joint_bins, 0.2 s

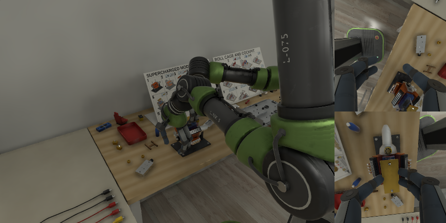R joints -33 -11 109 -31 -76 -125, 396 -72 932, -5 1 -100, -94 35 5, 27, tips 0 -21 144, 12 23 146, -12 23 146. L joints -28 -29 125 -19 -60 -150, 321 126 952, 0 0 -100, 100 -4 0, 51, tips 0 35 145, 12 -33 147, -12 -34 147. Torso joints 782. Base. Camera -36 601 1421, 55 -68 -50, -79 -61 -3

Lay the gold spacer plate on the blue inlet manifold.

128 128 126 128 130 129 25 128 128 128 128 128 128 128 128 128 128 128 128 128 128 128 102 128 128 128 128 128 128 128 128 128 128 128 128 128
